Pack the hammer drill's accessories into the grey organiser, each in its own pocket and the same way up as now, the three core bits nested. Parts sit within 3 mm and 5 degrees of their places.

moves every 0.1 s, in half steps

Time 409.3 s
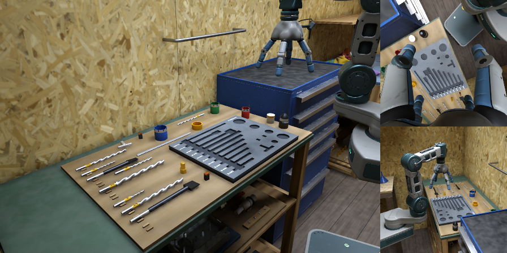C526 R585567507500600500454500411161t500407658i593500658m500593658r407500658e649510497

hold
B497500500
B489500500
B477500500
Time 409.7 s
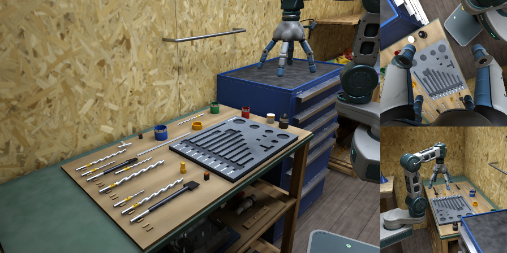C526 R588567506500600500454500411161t500407658i593500658m500593658r407500658e651510496

B466500500
B457500500
B449500500
B443500500
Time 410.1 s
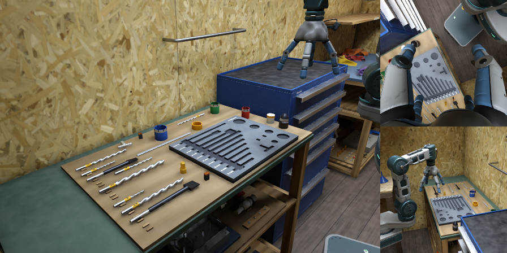C526 R606567496500600500454500411161t500407658i593500658m500593658r407500658e667510488

B438500500
B435500500
B434500500
B436500499
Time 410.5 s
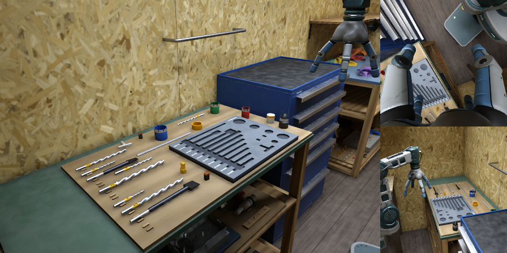C526 R628567485500600500454500411161t500407658i593500658m500593658r407500658e692510475

B440500499
B445500500
B453500500
B462500500
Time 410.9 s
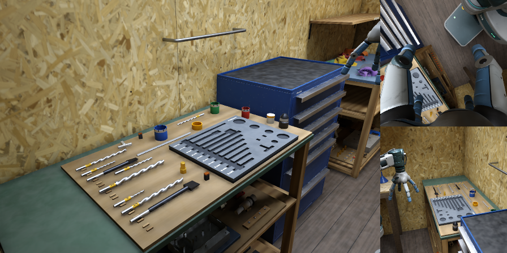C526 R652566473500600500454500411161t500407658i593500658m500593658r407500658e714510464

B472500500
B482500500
B493500501
B502500505
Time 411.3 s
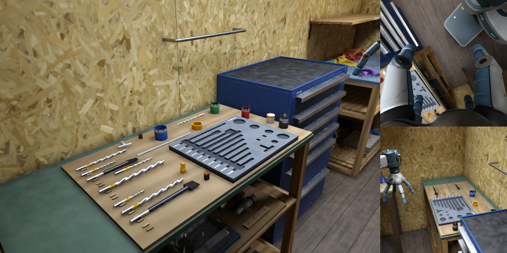C526 R657566470500600500454500411161t500407658i593500658m500593658r407500658e722510460

B507500513
B511500523
R499500498 B515501532
B519501539
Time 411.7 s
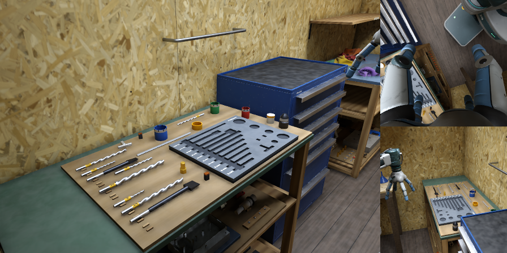C526 R648567464500600500461500408161t500407658i593500658m500593658r407500658e715510460

B523501545
B527501552
B530502560
B532502566
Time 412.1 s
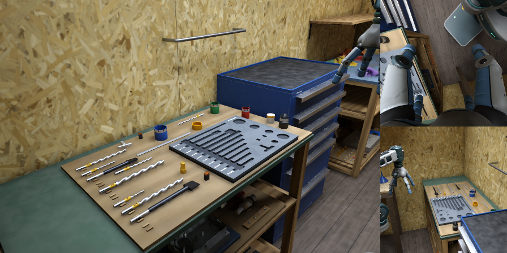C526 R630567451500600500478500403161t500407658i593500658m500593658r407500658e698510457

R499500498 B534502569
B536502572
R499500498 B538503577
B539503580
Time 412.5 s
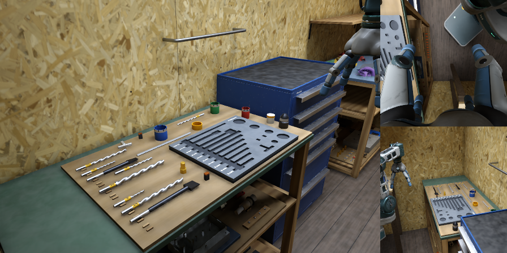C526 R611567428500600500500500400161t500407658i593500658m500593658r407500658e675510450

B540503580
B540503579
B539503580
B539503578
